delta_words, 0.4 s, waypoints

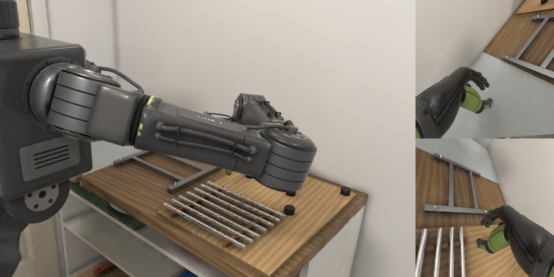R 67 459 962, 0 100 0, -27 0 96, 36, tips 15 21 124, 24 72 125, 7 73 125, -10 40 66, -22 39 60. L -301 422 1248, 0 100 -2, -89 0 -46, 28, tips 15 -25 125, 23 -68 126, 6 -69 126, -10 -40 66, -21 -39 59. Base. Camera 524, 1 37 93, 100 -4 0

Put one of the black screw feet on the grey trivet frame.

R right 31 away 12 cw 25 close 1t500500500i500500500m500499500r500500500l500500500 L right 0 open 1t500500500i500499500m500500500r500500500l500500500 B500500500
